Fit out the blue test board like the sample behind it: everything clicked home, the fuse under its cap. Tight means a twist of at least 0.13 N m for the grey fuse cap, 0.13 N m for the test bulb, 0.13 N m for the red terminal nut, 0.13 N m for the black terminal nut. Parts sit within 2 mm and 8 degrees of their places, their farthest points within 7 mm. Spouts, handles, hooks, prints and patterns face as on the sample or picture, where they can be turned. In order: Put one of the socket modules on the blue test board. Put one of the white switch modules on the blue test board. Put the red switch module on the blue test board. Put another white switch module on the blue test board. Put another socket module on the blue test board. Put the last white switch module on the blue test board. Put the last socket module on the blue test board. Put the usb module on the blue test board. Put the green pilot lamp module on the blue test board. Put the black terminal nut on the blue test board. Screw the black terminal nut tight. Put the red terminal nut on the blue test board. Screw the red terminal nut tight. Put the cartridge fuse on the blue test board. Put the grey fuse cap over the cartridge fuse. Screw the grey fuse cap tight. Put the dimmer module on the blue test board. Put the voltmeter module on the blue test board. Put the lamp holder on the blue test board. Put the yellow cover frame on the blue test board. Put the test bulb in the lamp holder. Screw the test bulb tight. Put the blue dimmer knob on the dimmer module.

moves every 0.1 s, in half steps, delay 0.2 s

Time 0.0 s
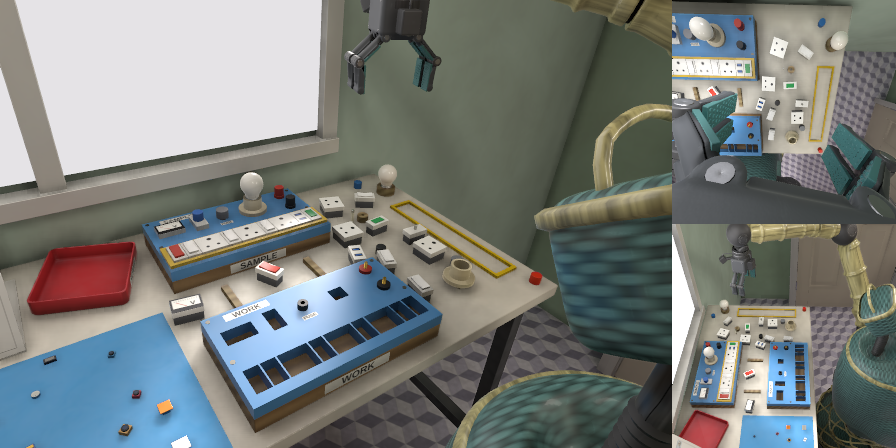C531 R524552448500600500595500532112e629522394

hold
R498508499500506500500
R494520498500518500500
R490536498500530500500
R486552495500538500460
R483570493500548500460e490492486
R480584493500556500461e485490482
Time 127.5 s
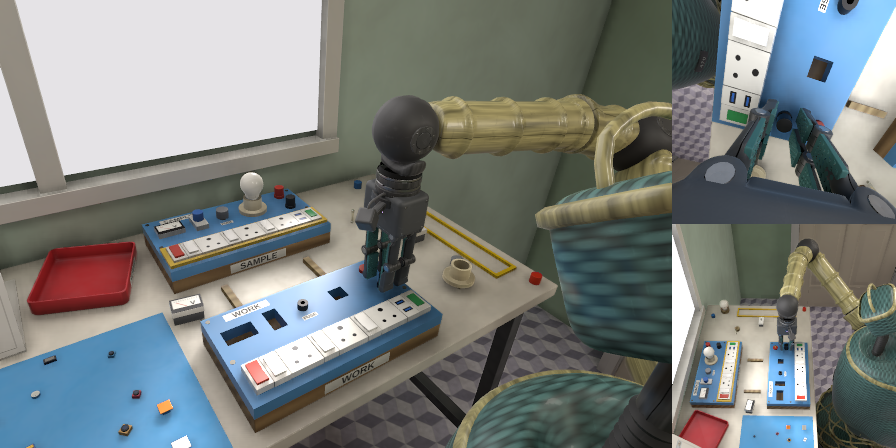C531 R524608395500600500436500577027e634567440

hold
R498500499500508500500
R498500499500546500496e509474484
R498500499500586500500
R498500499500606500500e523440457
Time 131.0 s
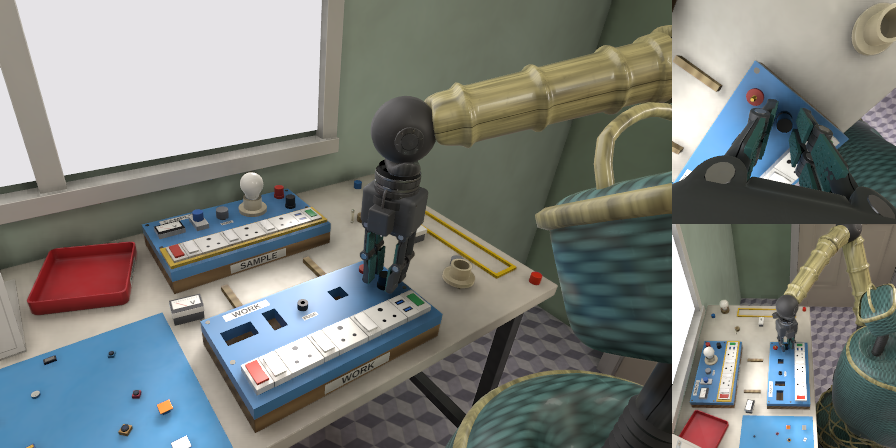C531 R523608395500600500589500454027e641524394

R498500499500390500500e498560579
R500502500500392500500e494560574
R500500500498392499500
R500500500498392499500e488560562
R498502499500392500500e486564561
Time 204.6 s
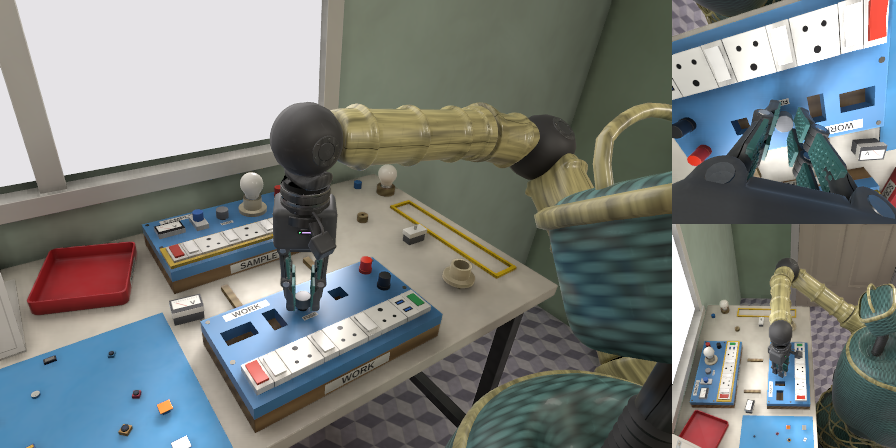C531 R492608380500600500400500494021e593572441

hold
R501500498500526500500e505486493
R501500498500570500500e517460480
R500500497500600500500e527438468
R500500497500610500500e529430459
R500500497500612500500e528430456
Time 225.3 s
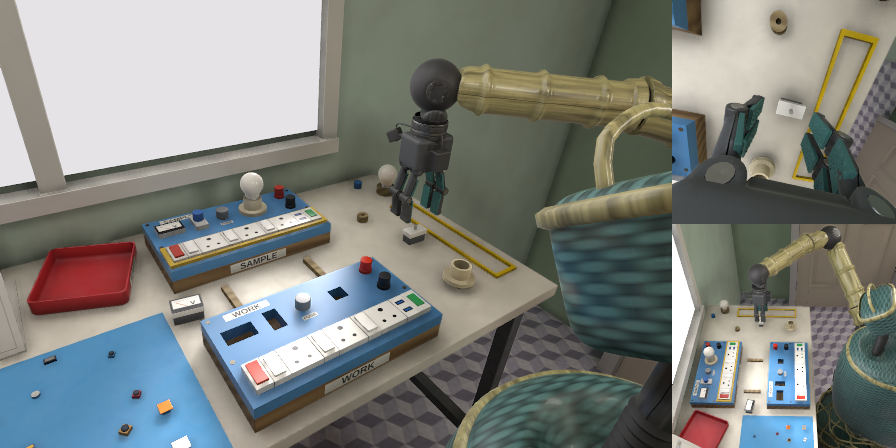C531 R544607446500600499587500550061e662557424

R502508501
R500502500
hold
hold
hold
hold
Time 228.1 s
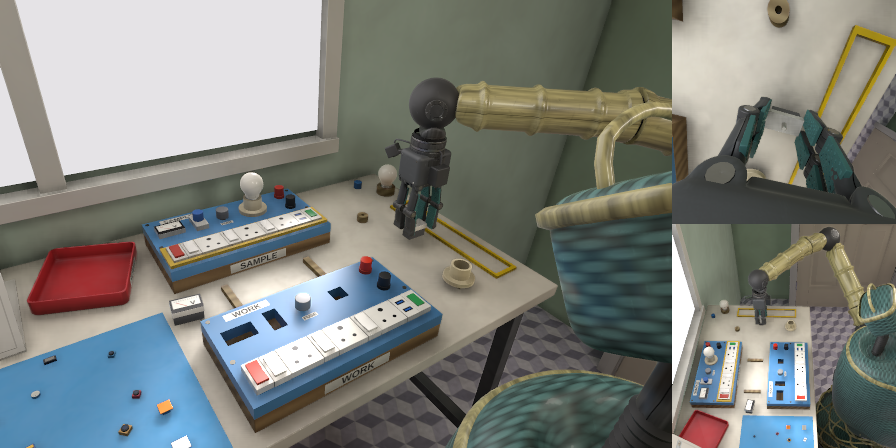C531 R544613445500600500583500556044e662559426

R439458430500456500500e444476502
R437462426500454500500e440478502
R438468425499454502500e437482502
R435472422499452502500e433484504
R433474421498450499500e429484504
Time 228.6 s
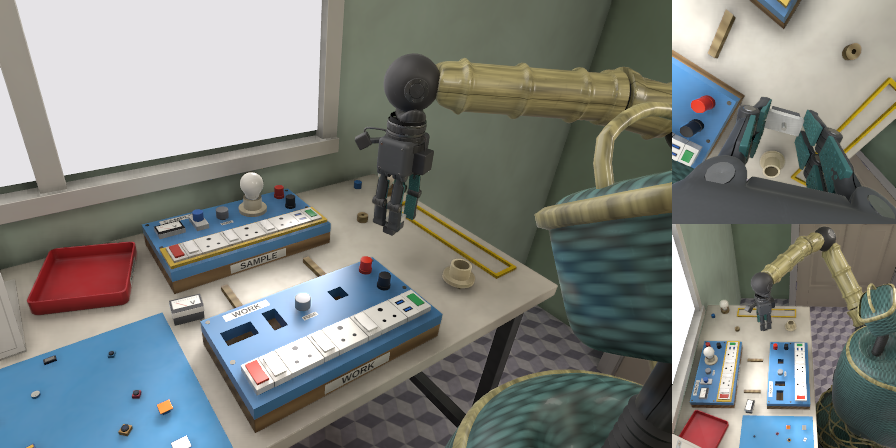C531 R529601429501600501558499582044e649553426

R433478421498450499500e424486503
R433482421500452500500e423490502
R434484419499452502500e421492501
R434488419499450502500e420494500
R434492419500450500500e415496499
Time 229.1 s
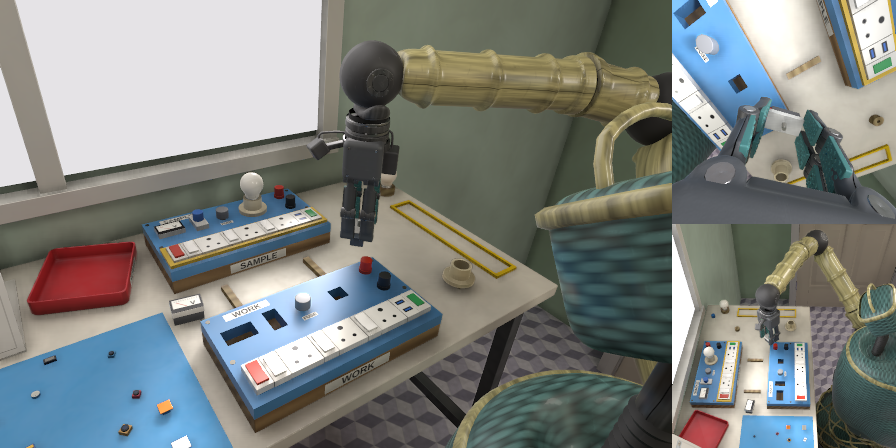C531 R511594408501600501515499599044e629549427

R433498421500450500500e411502498
R433504421497450500500e410506495
R437514426497454500500e415510496
R444524434500460500500e421512498
R455536449500468500500
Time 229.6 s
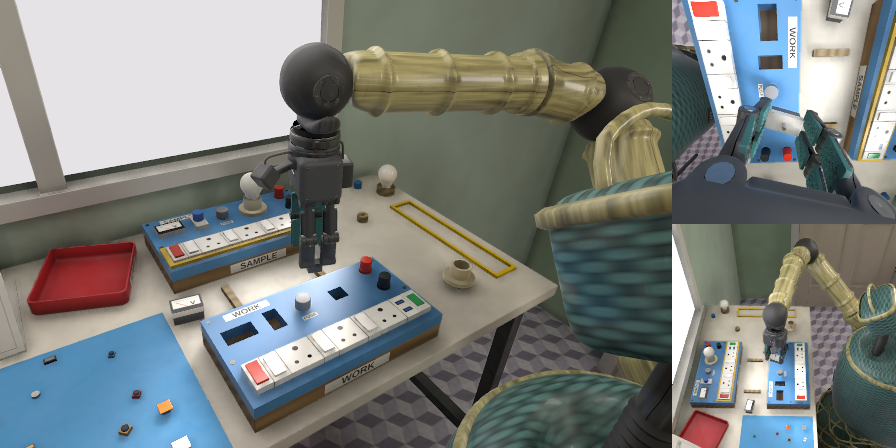C531 R493593386501600501468500595044e605548426

R471542465499478502500
R487536481499488502500
R494526491499494502500
R497516498
R500508500
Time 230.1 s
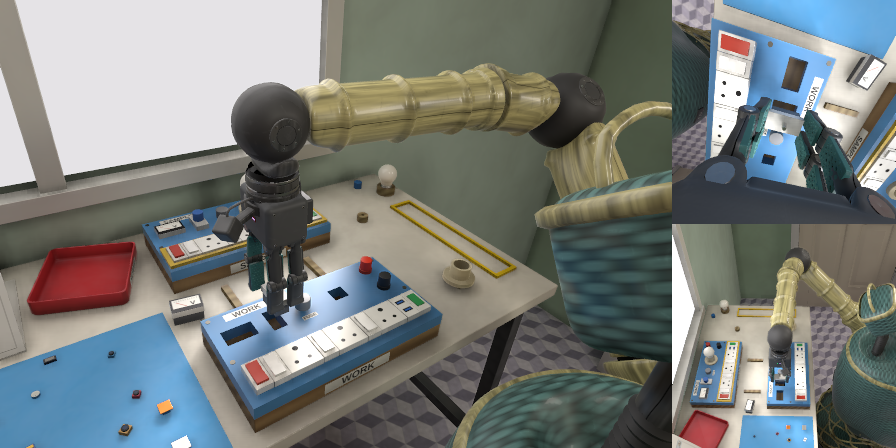C531 R483602374500600500445500583044e590551426

hold
hold
hold
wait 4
R500506500e497508505
R500510500
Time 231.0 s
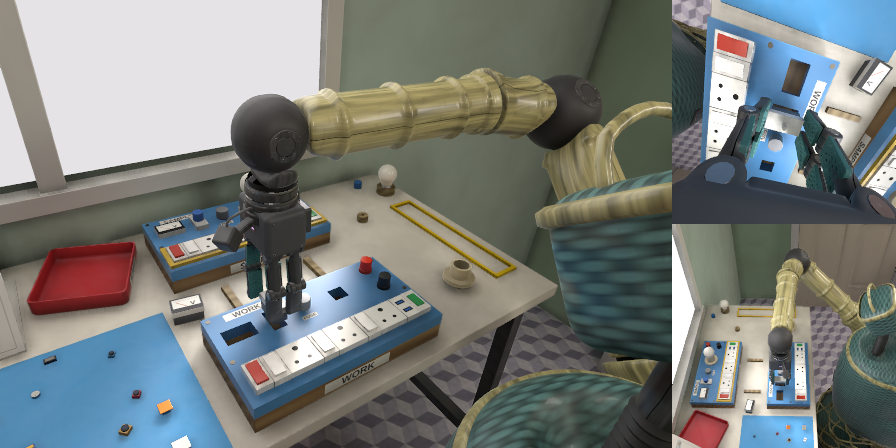C531 R482604373500600500444500583044e590552427

R499510502
R500508500
R500510500
R500510500
R500514500
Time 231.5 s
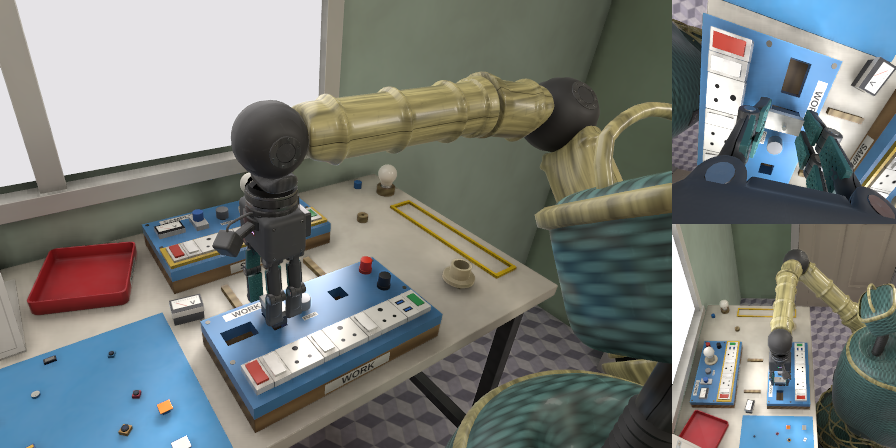C531 R482606373500600500444500583044e590553428

R500518500
R500518500
R500524500
R500532500e493516510
R500536500e492518511
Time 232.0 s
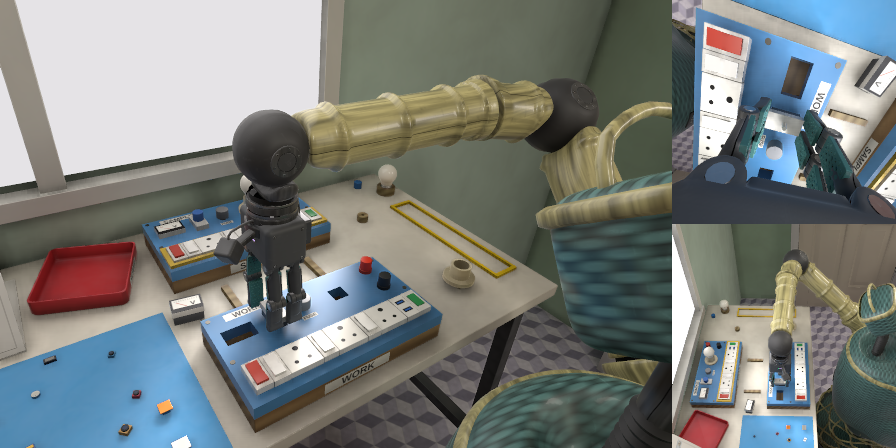C531 R482609373500600500444500583044e590554428

R500540500
R500544500
R500542500
R500536500
R500524500
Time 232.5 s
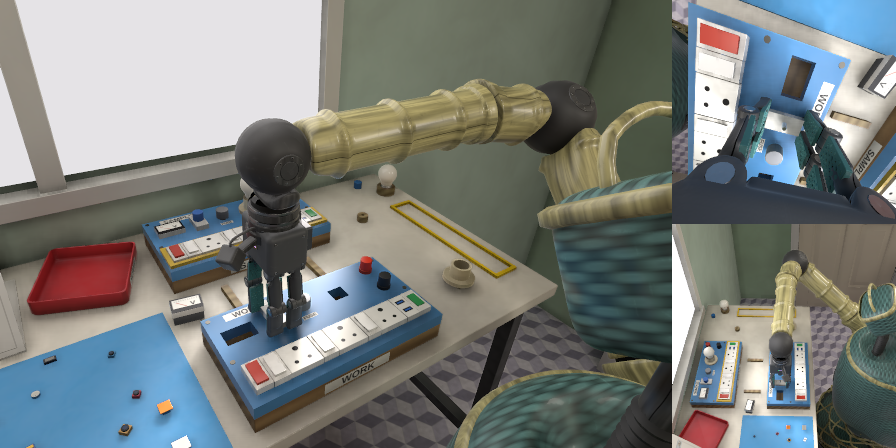C531 R482611373499600500444499583044e590555429

R500510500
R500502500
R500496500e496500499
Re494502501
R500494500501500498500
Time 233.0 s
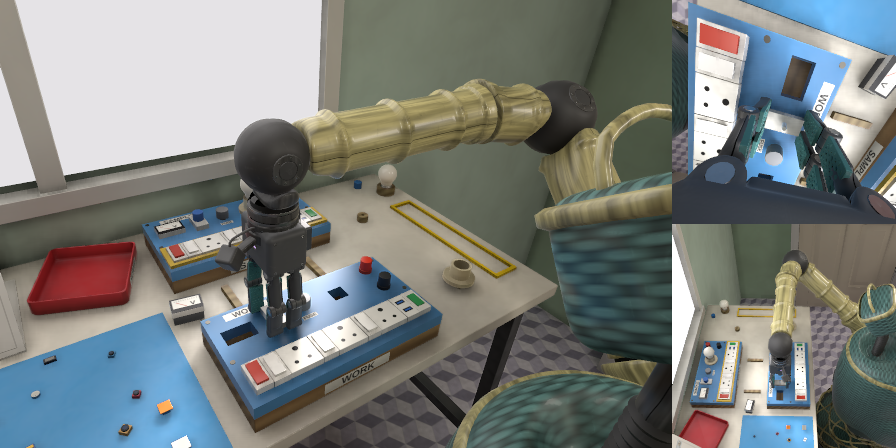C531 R482611373499600500444500583044e590555429

hold
hold
R500498500501500498510
hold
R500500500
hold
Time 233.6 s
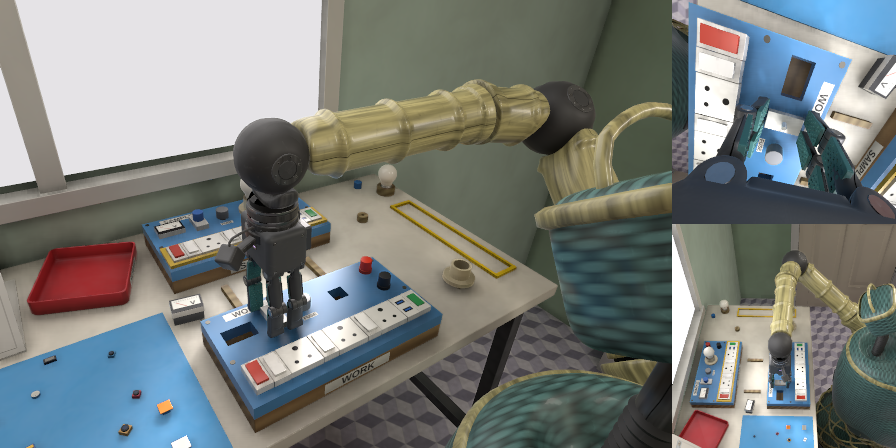C531 R482611373500600500444500583055e590555429

hold
hold
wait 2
R500488500
R497474500
R490462503
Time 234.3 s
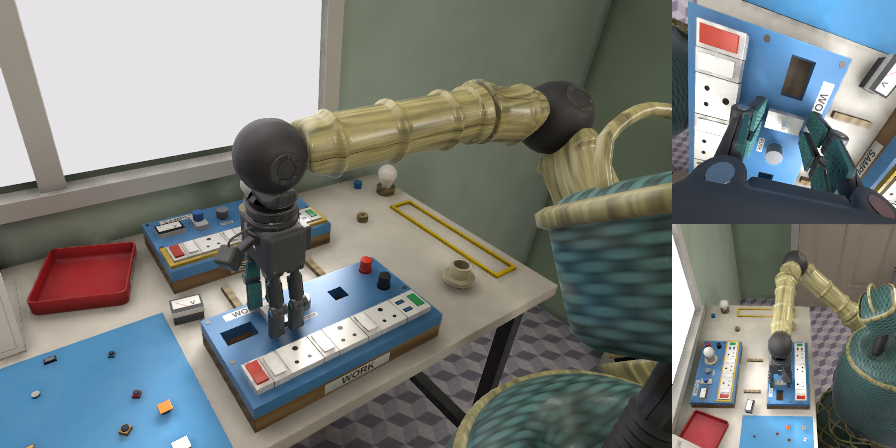C531 R482611373500600500444500583054e589555429

R478458507500502500494e486490488
R454466514500506500500e466496486
R430482519500510500500e448500480
R416498526500512500500e436504479
R412510528502512501500e433510480
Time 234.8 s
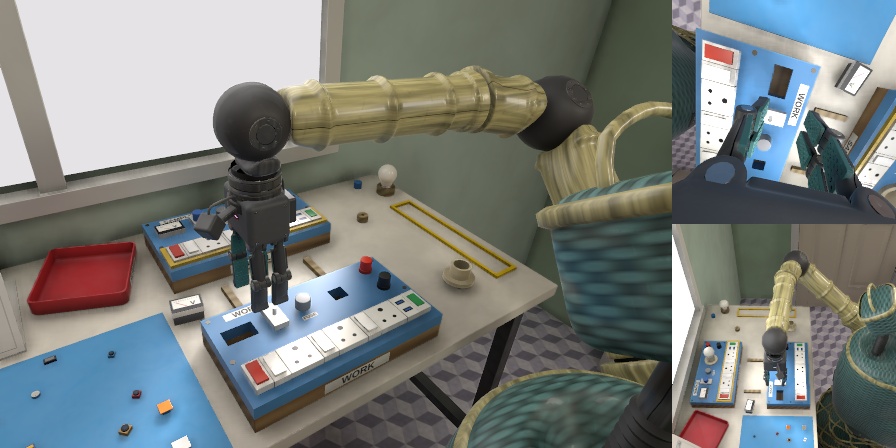C531 R475601376500600500447500584048e586552426

R414520528502510501500e434516483
R421530525502510501500e437520485
R436532521502508501500
R451532514500506503500
R469526510500504503500
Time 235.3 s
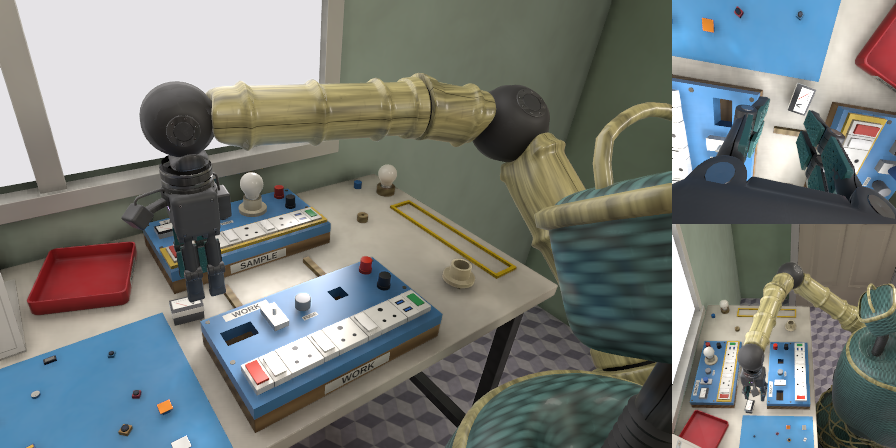C531 R453606383501600500455500590048e569556421

R484520506
R493514503
hold
R500502500
hold
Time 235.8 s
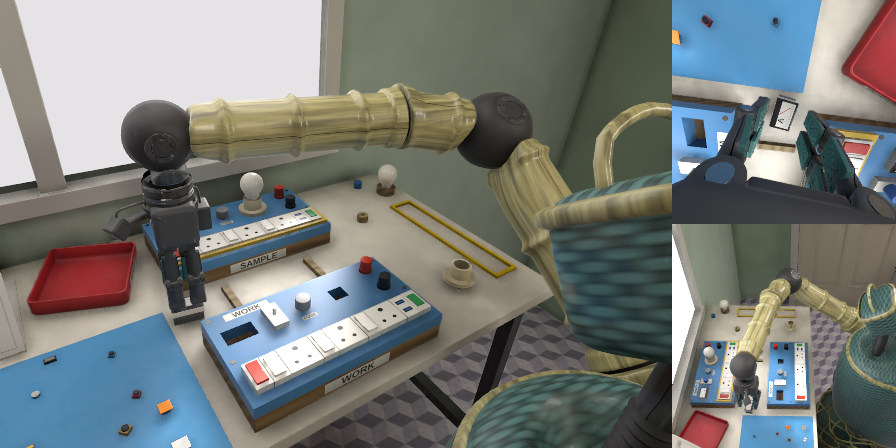C531 R447611385500600500457500591048e563558420

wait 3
R501506498500502500500
R501514498
R501518498e497512508
R500518500
R500520500
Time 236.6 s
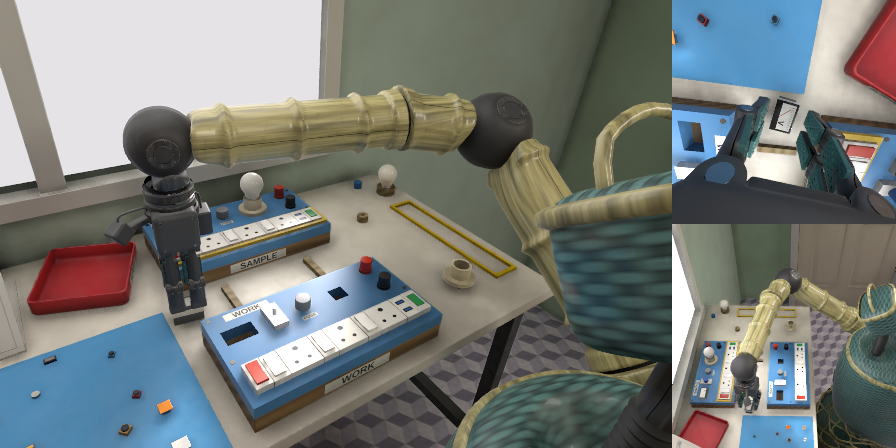C531 R447613385500600501458499591048e563559420

R500518500
R500514500
R500508500
hold
hold
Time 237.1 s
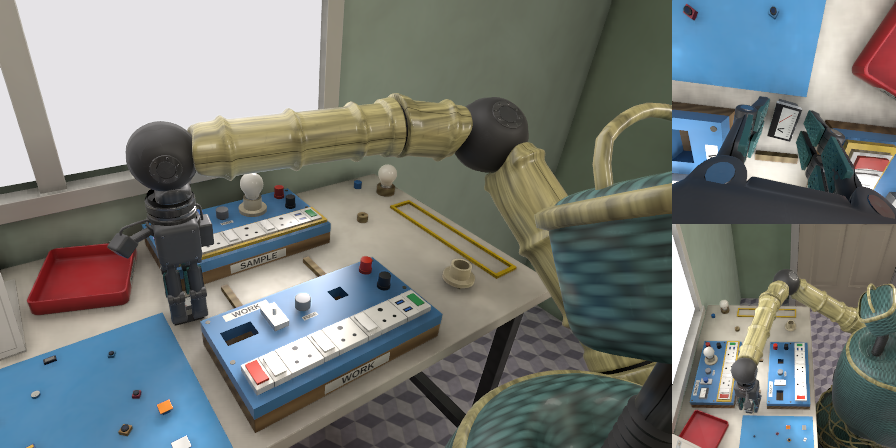C531 R447618385500600500458500591048e562561421

R500500500500500500474
hold
hold
hold
hold
hold
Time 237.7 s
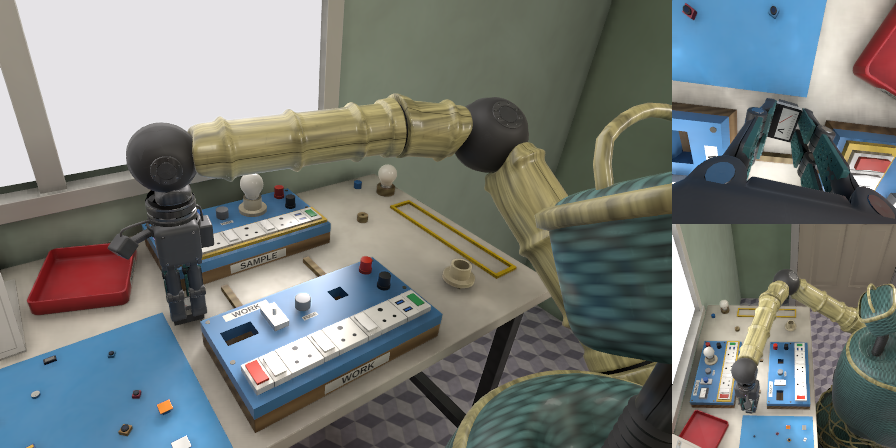C531 R447618385500600500458499591031e562561421

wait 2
R500486500
R501468498
R510448493500498500500e509482491
R519438484500496500500e513480492
R538438470500494500500e527472492
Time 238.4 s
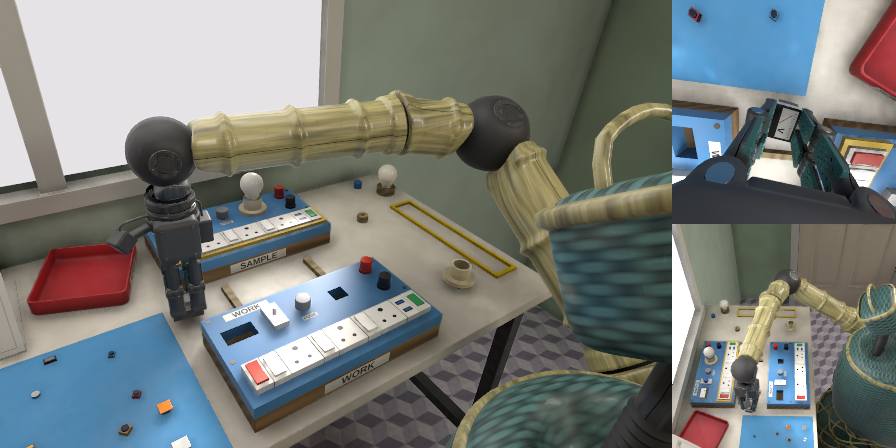C531 R447615385500600500458500591031e563559420

R557444454500490500500e538470495
R570462446501486498500e543474501
R571484445500486497500e543482506
R563502449498488499500e536490508
R552512458498490499500
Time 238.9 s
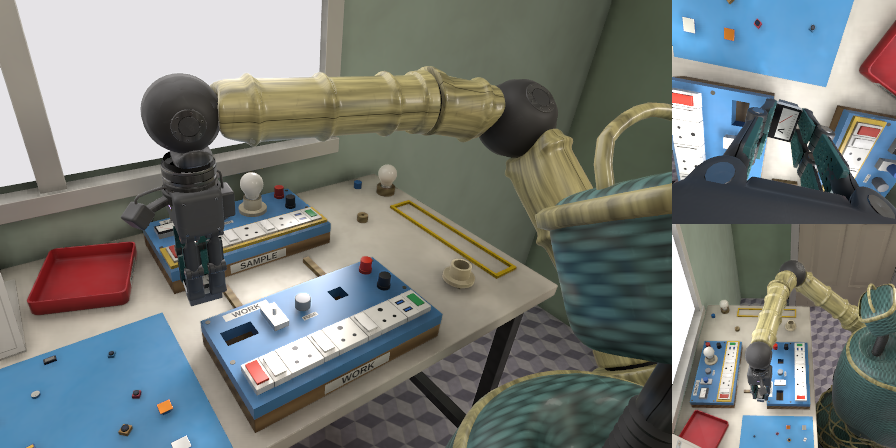C531 R459600376499600501451499587031e571552419

R534518473
R519520484498496499500
R507514493
R504508498
hold
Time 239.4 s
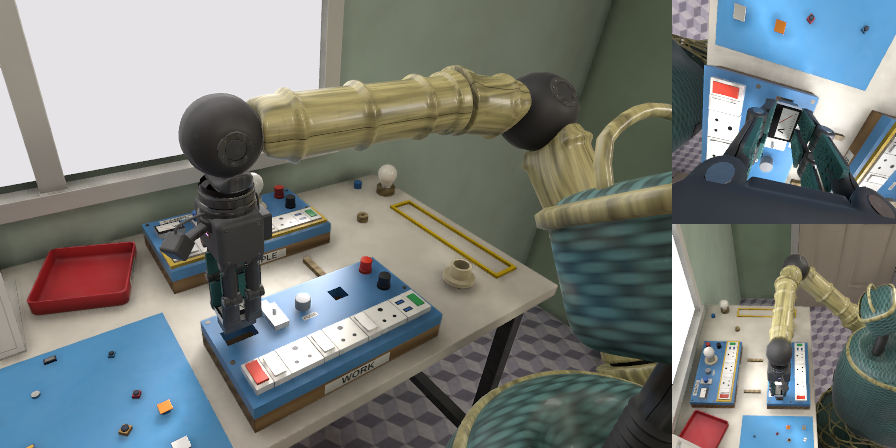C531 R471603366500600501445499583031e578551421

hold
hold
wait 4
R498506499
R498510499
R500510500498498499500
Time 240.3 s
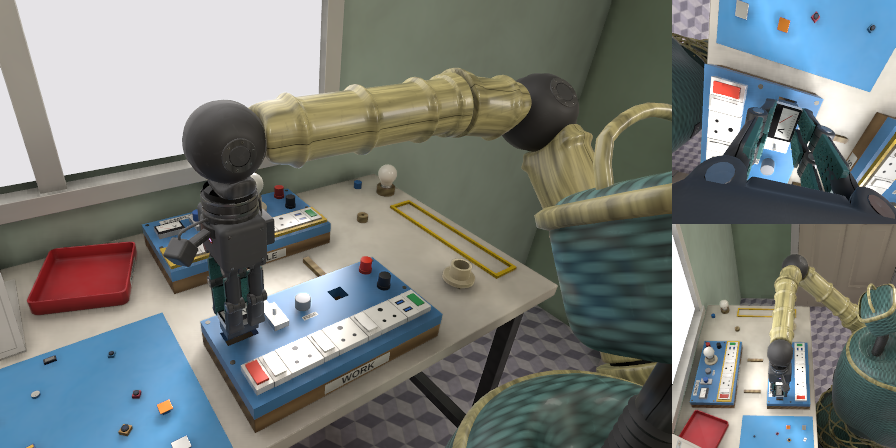C531 R471604366500600500444499583031e578551421

R500508500
R500510500500500500500
R500510500e497506505
R500514500e495508507
R500518500e497508505
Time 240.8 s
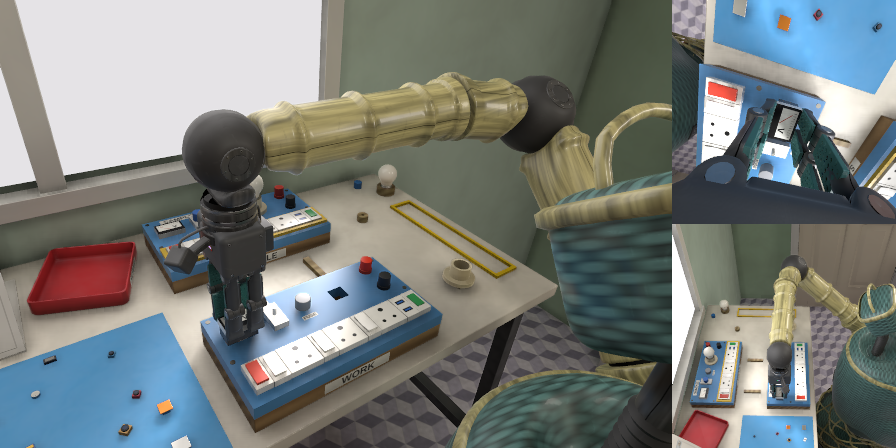C531 R471607366500600500444500583031e578552422

R501518498e498506503
R500516500e498506503
R500520500e497508505
R500526500e495510507
R500534500
